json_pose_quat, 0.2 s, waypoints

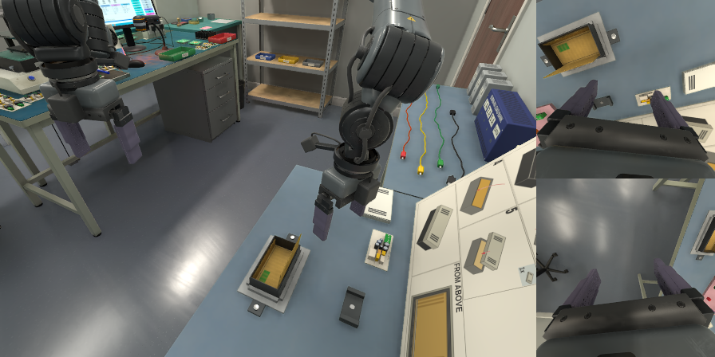R 503 48 230, 0 0 -100, 0 100 0, 94. L 475 475 110, 0 -1 -100, -73 68 -1, 94. Base. Camera 849 402 493, -77 -14 -62, -18 98 1
{"right": {"position": [0.503, 0.048, 0.230], "rotation": [0.000, 0.000, -1.000, 0.000], "gripper": 0.094}, "left": {"position": [0.475, 0.475, 0.110], "rotation": [0.001, -0.399, 0.917, -0.004], "gripper": 0.094}, "base": [0.000, 0.000, 0.000]}

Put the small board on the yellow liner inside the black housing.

{"left": {"position": [0.461, 0.517, 0.104], "rotation": [0.002, -0.522, 0.853, -0.003]}}
